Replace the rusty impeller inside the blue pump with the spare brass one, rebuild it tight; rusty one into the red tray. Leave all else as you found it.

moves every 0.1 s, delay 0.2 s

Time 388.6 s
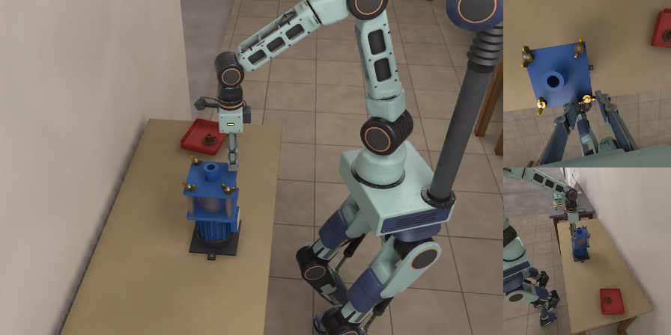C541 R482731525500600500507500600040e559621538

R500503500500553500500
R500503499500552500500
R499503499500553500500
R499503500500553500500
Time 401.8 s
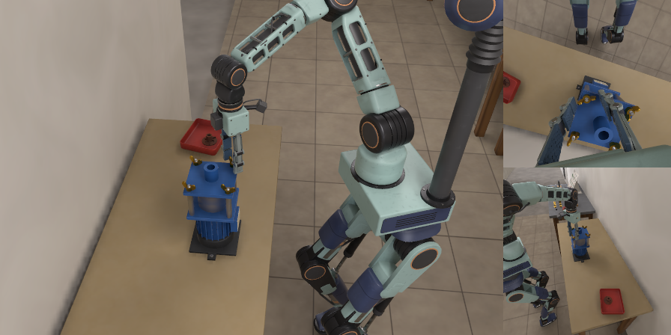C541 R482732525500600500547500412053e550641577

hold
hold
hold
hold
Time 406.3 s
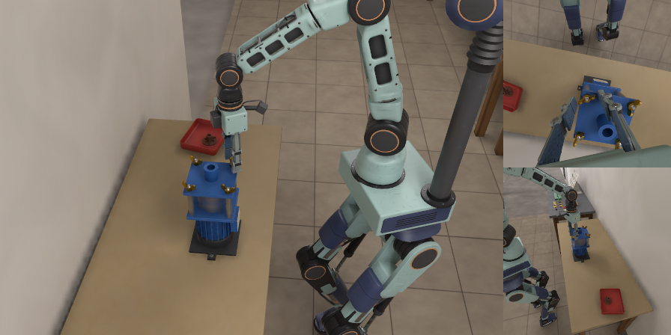C541 R482732525500600500535500406053e559620531

R501500500500483500500
R501500500500467500500
R500500500500456500500e500501506
R500500500500449500500
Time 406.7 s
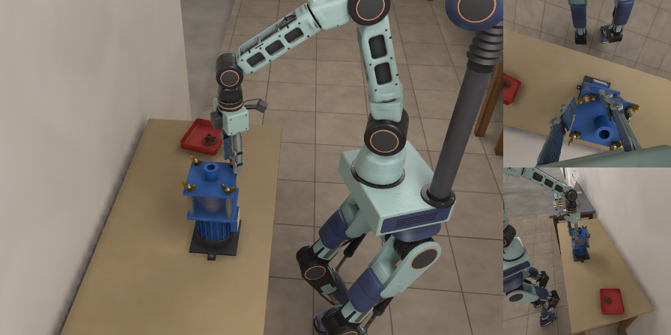C541 R482732525500600500558500418053e560620531

R500500501500447500500
R500500500500447499500
R500501500500446499500
R500501500499447500500
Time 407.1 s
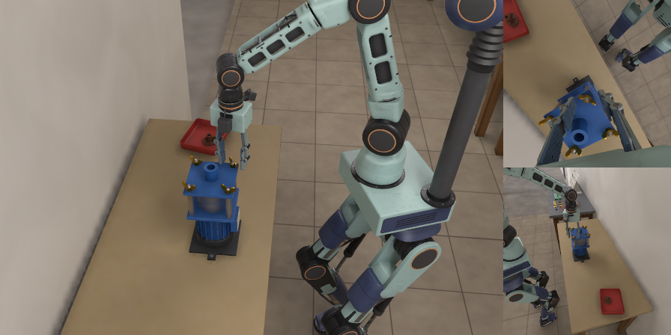C541 R482732525500600501599500484053e559620533

R500500500499446500500e500501507
R500500500500447500500
R500500500500447499500
R500500499500446499500
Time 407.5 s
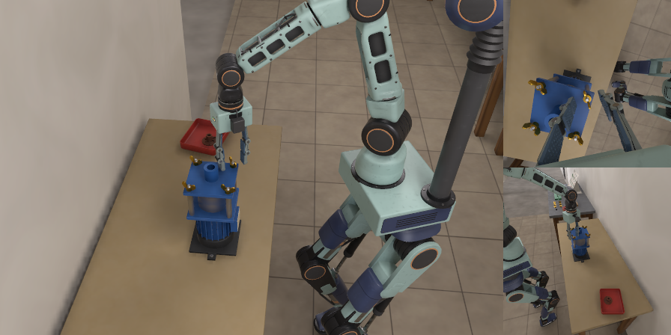C541 R482732525500600500586500552053e559621535

R500500500500446500500
R500500501500447500500e500501509
R500500500500447500500
R500500500499448499500
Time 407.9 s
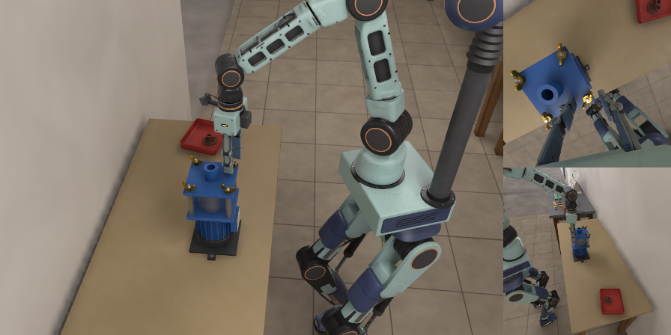C541 R482732525500600500512500599053e559621538

R500500499500454499500
R500500500500465500500
R500500500500480500500
hold
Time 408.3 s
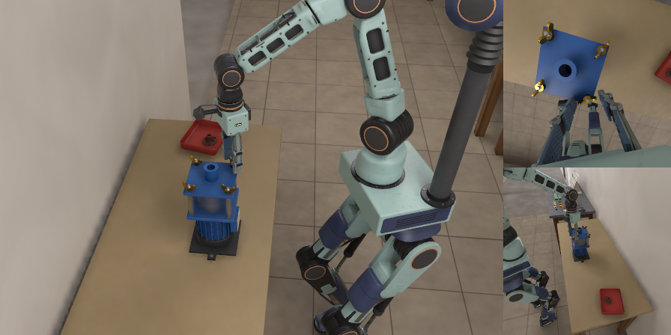C541 R482732524500600500452500587053e559622541

R500500500500499500500
hold
R500500500500500500476
hold
hold
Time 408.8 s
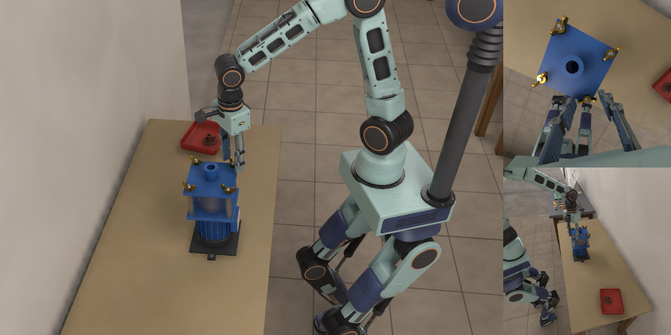C541 R482732525500600500441500581053e559622541

hold
hold
hold
hold
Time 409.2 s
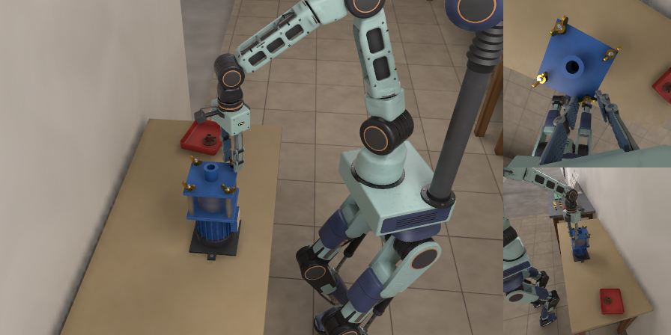C541 R482732525500600500441500581040e559622541

hold
R500500500500516500500
R500500500500533500500
R501500500500543500500e501499496
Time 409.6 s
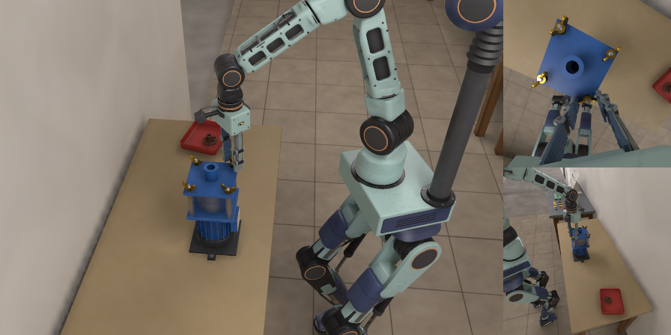C541 R482732525500600500444500583040e559622541

R501500500500547500500
R501500500500549500500
R501500500500551500500
R501500500501551500500
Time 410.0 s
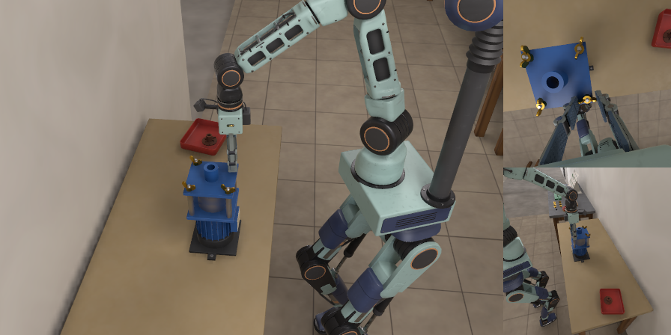C541 R482732525500600500506500600040e559621539

R500500499501551500500
R500500499501551500500
R500500499501551500500
R500500499501551500500
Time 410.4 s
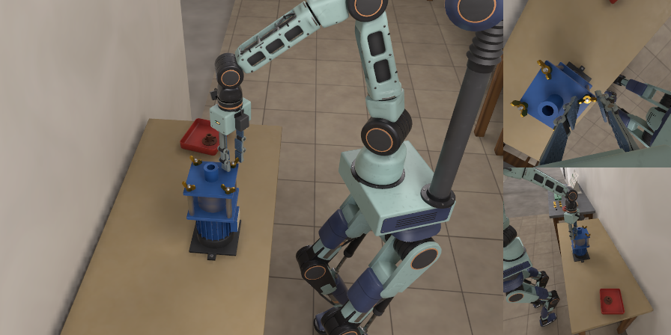C541 R482732525500600500574500568040e559621536

R500500499500550500500
R500500499500545500500e500500499
R500500499500541500500
R500500499500535500500
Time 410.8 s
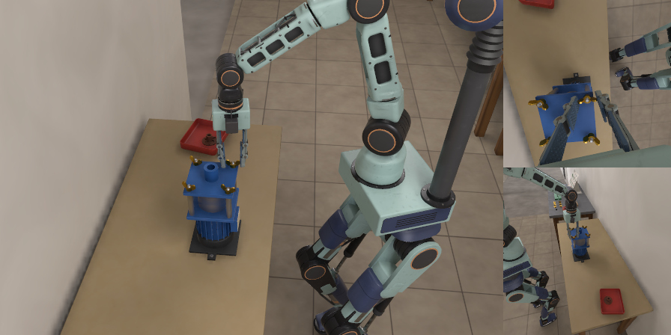C541 R482732525500600500600500499040e559621533

R500500499500530500500
R499500499500526500500
R499500499500523500500
R500500500500514500500
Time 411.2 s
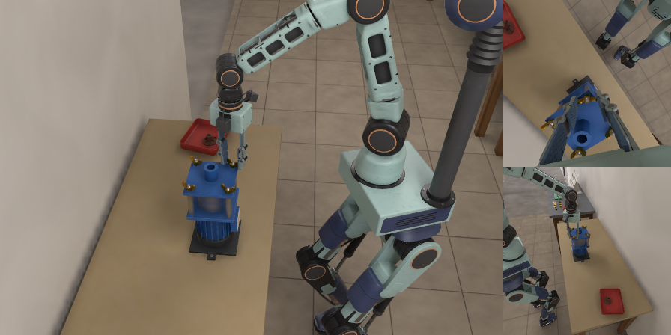C541 R482732525500600500587500451040e559620533

hold
hold
R500500500500502500500
hold
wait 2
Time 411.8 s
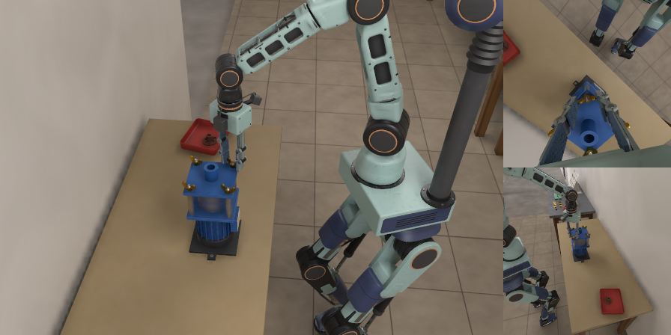C541 R482732525500600500579500439040e559621532

R500500500500502500513
hold
hold
hold
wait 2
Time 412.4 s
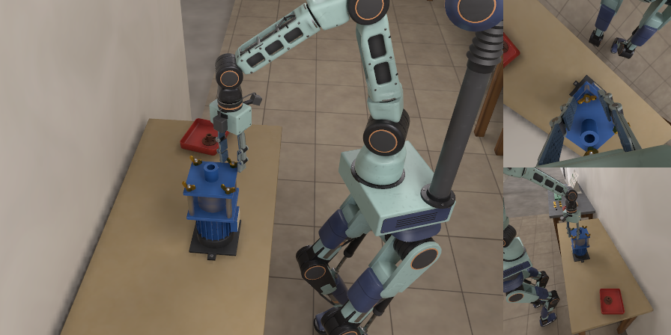C541 R482732525500600500578500438053e559621532

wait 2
R500494500
R501487501
R501479502500498500500
R502474504500493500540
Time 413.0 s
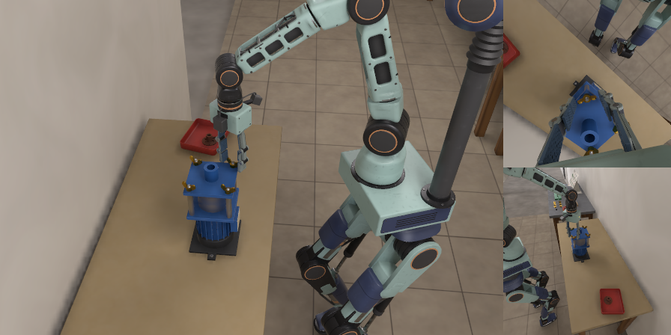C541 R482732525500600500578500437053e560620532

R508475512500480500540
R514479520500467500540
R518484526500458500540
R519489529500453500540
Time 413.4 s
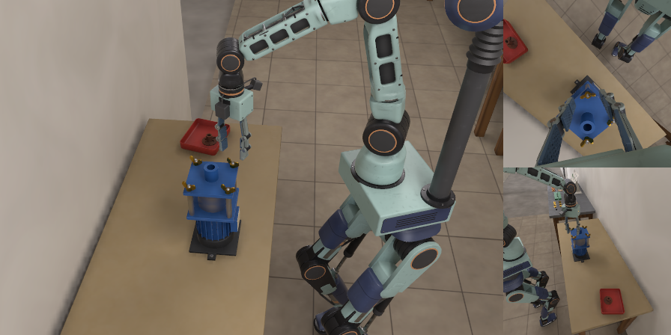C541 R483722527500600500586500449062e566619530

R519494529500453499540
R519496529500453499536
R519497528500453499500
R518497527500455500500
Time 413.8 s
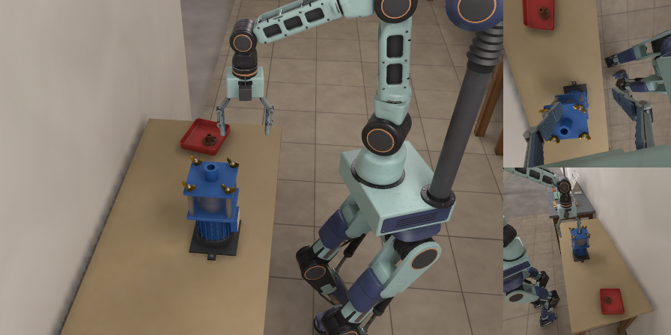C541 R493716541500600500597500523123e576617528

R515499523500460500500
R512500520501467500500
R508500513501478499500
R506500508501487499500
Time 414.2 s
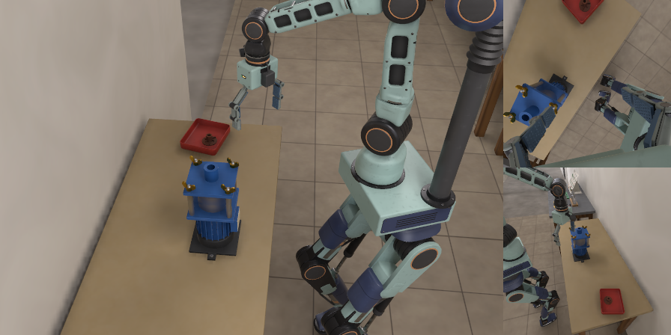C541 R499715551499600499569501572138e579617527

R503500504500494500500
R501500501500498500500
hold
hold
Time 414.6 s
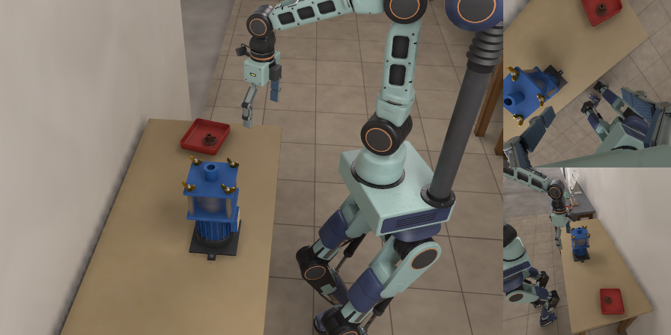C541 R502715555500600500550500586138e581617526

hold
hold
hold
hold
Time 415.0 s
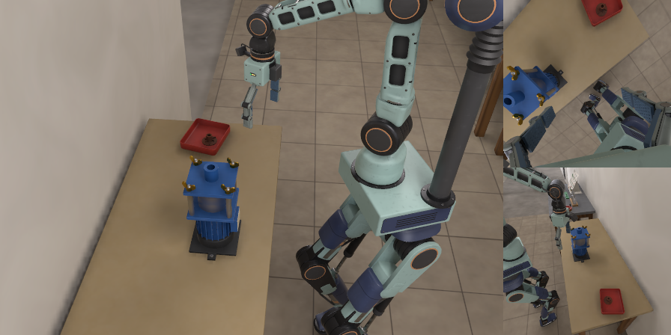C541 R502715555500600500550500587138e581617526

hold
hold
hold
hold
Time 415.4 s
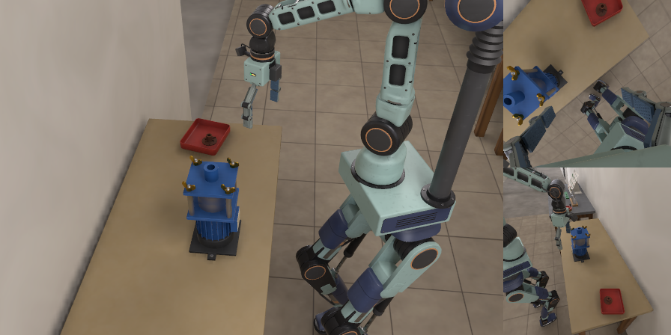C541 R502715555500600500550500587138e581617526

hold
hold
hold
hold
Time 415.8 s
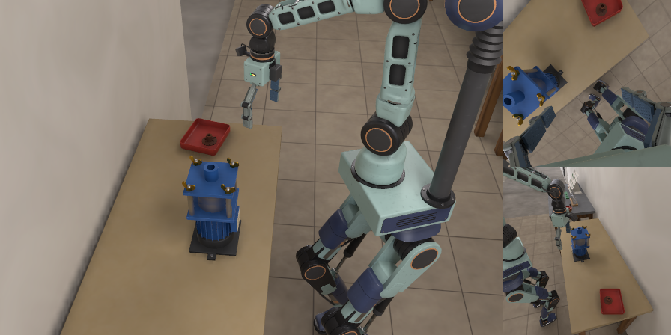C541 R502715555500600500550500587138e581617526

done
